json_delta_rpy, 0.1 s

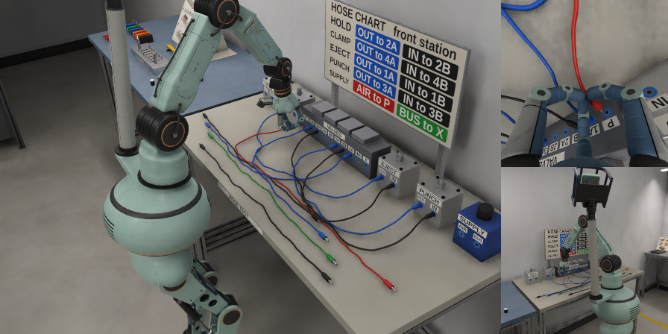R 478 86 44, 16 -3 -99, 92 36 14, 1, tips 0 -8 133, 11 6 133, -6 2 133. Base. Camera -400 -1325 1004, 37 74 -56, 87 -48 -7

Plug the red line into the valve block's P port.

{"arm": {"position": {"x": 1.2, "y": 0.0, "z": 0.0}, "rotation": {"roll": 0.0, "pitch": 0.0, "yaw": 0.5}, "grip": 0.00}}
